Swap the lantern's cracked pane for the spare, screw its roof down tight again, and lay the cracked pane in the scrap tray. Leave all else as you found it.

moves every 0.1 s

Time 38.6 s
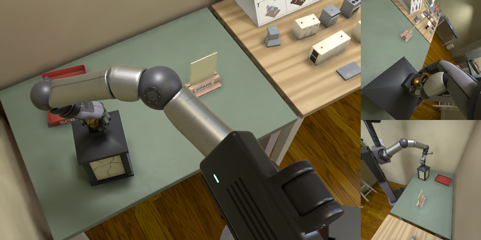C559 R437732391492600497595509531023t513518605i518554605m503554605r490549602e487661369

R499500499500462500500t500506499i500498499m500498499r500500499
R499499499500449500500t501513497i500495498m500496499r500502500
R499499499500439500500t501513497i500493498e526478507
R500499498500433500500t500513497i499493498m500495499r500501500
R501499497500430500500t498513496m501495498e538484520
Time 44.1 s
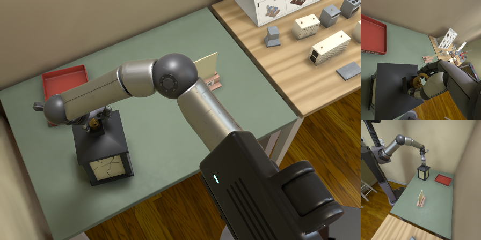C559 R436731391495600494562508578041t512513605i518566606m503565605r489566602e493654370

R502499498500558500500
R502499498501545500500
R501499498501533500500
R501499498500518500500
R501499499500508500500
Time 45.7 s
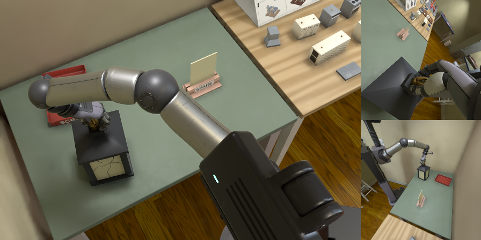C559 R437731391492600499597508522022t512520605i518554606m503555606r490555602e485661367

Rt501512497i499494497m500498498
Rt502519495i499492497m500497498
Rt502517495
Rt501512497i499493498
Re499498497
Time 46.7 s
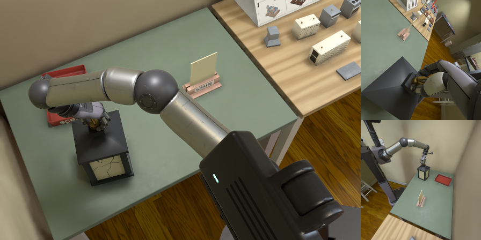C559 R437731391492600498597509523019t513523604i518553606m503556605r490549602e485660366

R501500499500482500500i499492497
R501500499500468500500t501516495i499491497
R501500499500456500500
R501500498500443500500t499516495e523476503
R501500498500435500500t498515495
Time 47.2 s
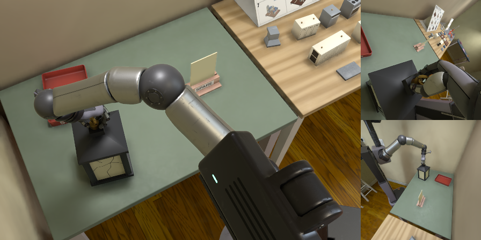C559 R436731391493600495579509560018t515524604i518553605m503555605r490549602e489653365

R501500498500430500500e536478515
R501500498500429500500
R501500498500428500500e544489526
R502500498500428500500
R502500498500428500500t496515496m501495499e549506535
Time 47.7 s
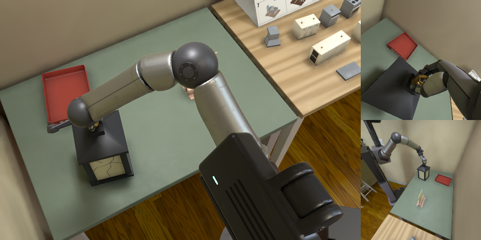C559 R436731390502600491476509597018t515524604i518553605m503555605r490549602e506646374

R502500498500429500500
R503500498500432500500e545526539
R503500499501436500500
R502501499501439501500e533545537
R502501500500441501500
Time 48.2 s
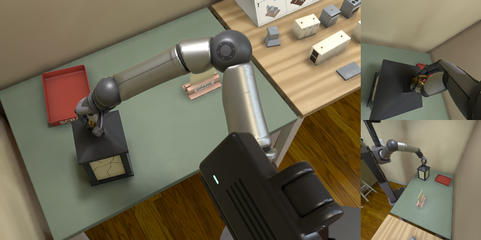C559 R436731389509600497406509531018t514524604i518553605m503556605r490549602e524657389

R502501500500442501500
R502501501500441500500
R502501501500439500500
R501501501500436500500
R501500502500432500500
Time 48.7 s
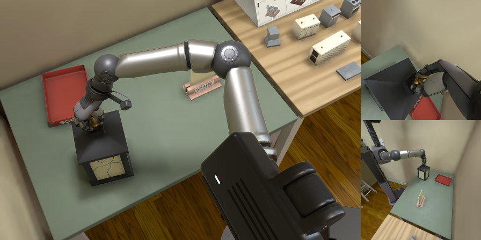C559 R437731389508600506417510445018t513524604i518553605m503556605r490549602e524673396

R501500502499429500500
R500501501499428500500
R500501501499428500500t496513495i499490497m501493497
R500500501499429501500
R499500500499433500500
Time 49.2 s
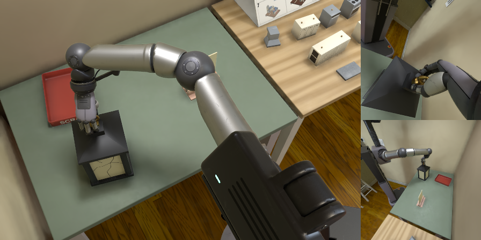C559 R438731390500600509498509400018t512524604i518553605m504556605r490549602e502675389

R499499500500439500500
R499498499500451500500
R499498498501464500500t499514496m500493498
R499498498501478500500
hold
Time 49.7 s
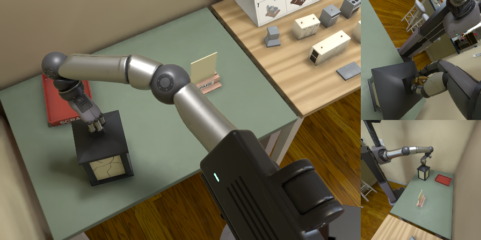C559 R437731391493600506570509429018t511523604i518552605m504556605r490549602e491676382

R499498497500496500500
hold
hold
R499498497500501500500t500513496i499493498m500495498
R499498497500502500500t500506499i500497499m500498499e501503501
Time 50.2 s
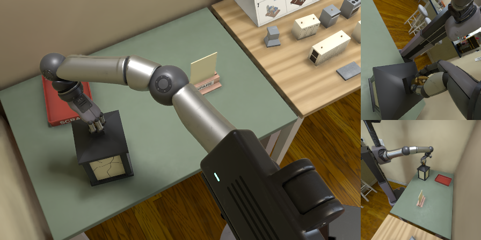C559 R437731391494600506572509431018t512523604i518552605m504556605r490549602e490676381

R499498497500503500500t500499500i500501500m500501500e502504502
R499498498500506501500t499498500i500502500m500502500r500502500
R499498498500511501500t499497500i500503500m500503500r500504500
R500498498500519500500t499497500i500503500m500504500r500505500
R500498498500532500500t500491500i499510500m500508500r500515500
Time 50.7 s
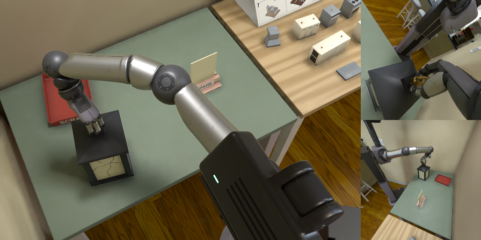C559 R437730390494600506563509423026t512520604i519557605m504559605r490553602e492677383

R501499499500545500500t500493500i499511499m500506500
R501499499500557500500t501495500i499507500
R501499498500564500500t501499500i500502500
R500499498500568500500
R500499497500570500500i500499500e555498522
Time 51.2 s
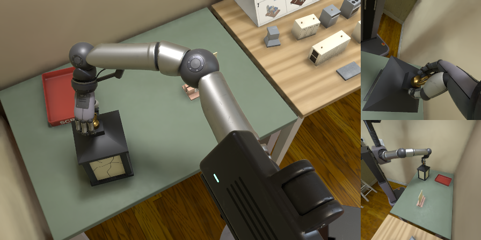C559 R437731390501600510484510402040t512513604i518566605m504565605r489566602e507674392

R500499498499571501500
R499498498499570501500
R498498498499567501500
R498498497499564501500
R498499497499561501500
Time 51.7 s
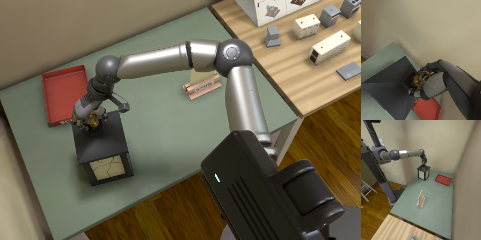C559 R437731390509600503404510473040t513513604i518566605m504565605r489566602e526671396

R498499498499560501500e497449477
R499499500499560501500
R500498501500560501500e471438453
R500498500500560501500
R500499500500563501500
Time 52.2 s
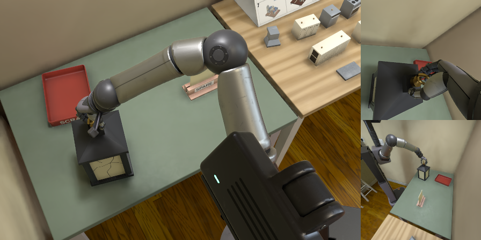C559 R437730390507600495419509558040t513513604i518566605m504565605r490566602e519647381

R500499501500567501500e455477453
R500499501500570501500
R499499500500570501500
R500500499500570500500e457510473
R501499498500570500500
